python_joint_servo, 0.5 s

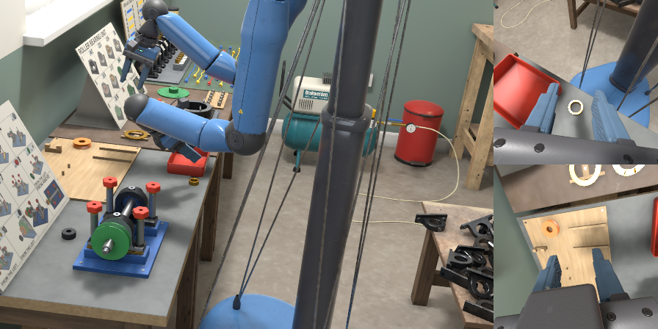R joints -10 14 112 0 -110 92, 535 -134 225, 27 5 -96, -95 -14 -28, 44. L joints -15 -4 98 46 -114 58, 288 7 99, -51 -55 -66, -58 79 -21, 45. Torso joints 749. Base. Camera -223 1614 832, 19 -89 -41, -96 -25 9
right.servo_j([-0.179, 0.240, 1.963, -0.004, -1.922, 1.600])
right.gripper.move(0.044)
left.servo_j([-0.262, -0.064, 1.708, 0.805, -1.981, 1.008])
left.gripper.move(0.045)
torso.move(0.749)
base.move(0.000, 0.000, 0.000)

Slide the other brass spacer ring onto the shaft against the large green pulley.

right.servo_j([-0.178, 0.240, 1.963, -0.002, -1.922, 1.600])
left.servo_j([-0.302, 0.010, 1.443, 0.790, -1.923, 1.100])
